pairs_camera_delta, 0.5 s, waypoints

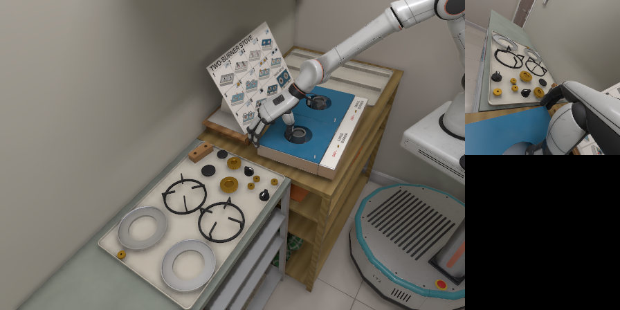R 149 -59 1263, -1 71 70, -97 16 -17, 102, tips 21 6 177, 33 129 178, 9 130 178, -14 58 87, -31 55 78. Base. Camera 942, -8 -70 -71

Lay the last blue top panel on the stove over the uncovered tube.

position x=-1 y=-8 z=-11 rotation rx=+0.1 ry=+0.3 rz=-0.4 grip=-1 thumb thumb_x=+0 thumb_y=-1 thumb_z=+0 index index_x=+0 index_y=-1 index_z=+0 middle middle_x=+0 middle_y=-2 middle_z=+0 ring ring_x=+0 ring_y=+0 ring_z=+5 little little_x=+0 little_y=+0 little_z=+6 | base forward=+0 left=+0 turn_left=+0.0
